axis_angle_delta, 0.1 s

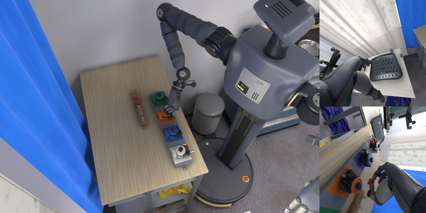R 304 -298 106, 53 -35 -77, 48 88 -7, 5, tips 18 33 107, 18 60 108, 6 45 62, -10 42 56, -22 42 51. L 379 360 429, 0 0 -100, -100 0 0, 96, tips 15 12 123, 21 -106 124, 4 -106 125, -13 -107 122, -28 -104 102. Base. Camera 809 235 1199, -38 -43 -82, -75 66 0

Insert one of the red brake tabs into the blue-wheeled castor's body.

right position: -1.1 3.3 -0.4; rotation: -0.34 -0.87 0.36 9.4; gripper: 0.0; thumb: 0.0 0.6 -0.3; index: 0.1 -0.6 -0.3; middle: 0.0 0.0 0.0; ring: 0.0 0.0 0.0; little: 0.0 0.0 0.0
left position: 0.1 0.0 0.0
base: 0.0 0.0 0.0
